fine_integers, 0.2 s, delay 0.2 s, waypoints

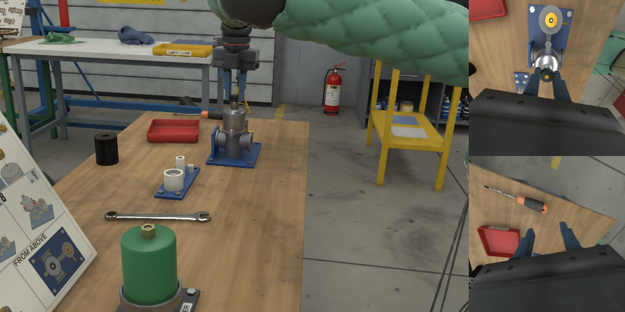R 862 -376 161, 0 0 -100, -76 -65 0, 50. L 743 -38 174, 0 0 -100, -100 0 0, 24. Camera 399 1098 467, 27 -89 -36, -95 -30 2
86230,-37647,16134,28467,-13220,42,5023,74349,-3804,17431,-22216,22124,-8,2434

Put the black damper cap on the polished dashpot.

86289,-37622,16150,28468,-13221,36,5023,74420,-3824,17364,-10302,29633,68,0
